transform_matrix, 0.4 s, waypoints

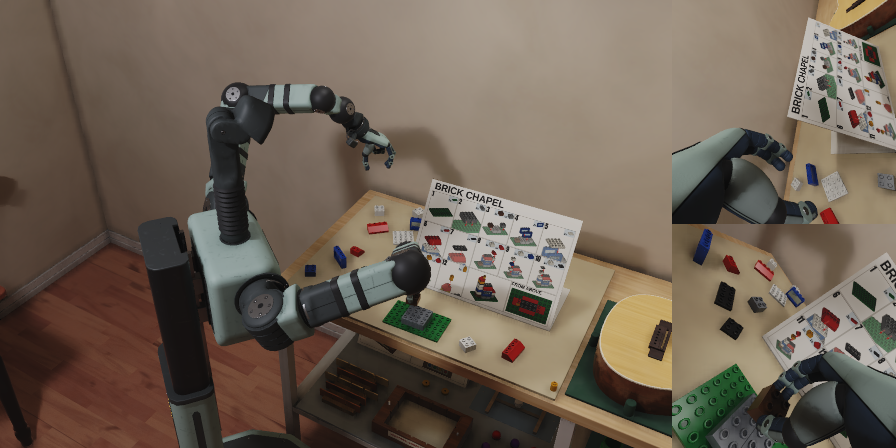R 502 -2 88, 0 0 -100, 67 74 0, 26, tips 13 19 104, 19 58 105, 5 58 105, -8 35 49. L 514 275 331, 0 0 -100, -100 8 0, 45, tips 12 -10 104, 20 -68 105, 5 -68 105, -9 -34 55. Base. Camera -155 -1275 1335, 27 77 -58, 94 -34 -2
right matrix: -0.742 0.670 0.000 0.502 0.670 0.742 0.001 -0.002 0.001 0.001 -1.000 0.088; gripper: 0.026; thumb: 0.013 0.019 0.104; index: 0.019 0.058 0.105; middle: 0.005 0.058 0.105; ring: -0.008 0.035 0.049
left matrix: -0.079 -0.997 -0.001 0.514 -0.997 0.079 0.002 0.275 -0.002 0.001 -1.000 0.331; gripper: 0.045; thumb: 0.012 -0.010 0.104; index: 0.020 -0.068 0.105; middle: 0.005 -0.068 0.105; ring: -0.009 -0.034 0.055
base: 0.000 0.000 0.000

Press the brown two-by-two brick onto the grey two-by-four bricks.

right matrix: -0.637 0.771 0.006 0.539 0.771 0.637 0.001 -0.061 -0.003 0.005 -1.000 0.077; gripper: 0.011; thumb: 0.016 0.050 0.092; index: 0.018 0.042 0.100; middle: 0.004 0.043 0.099; ring: -0.008 0.036 0.047
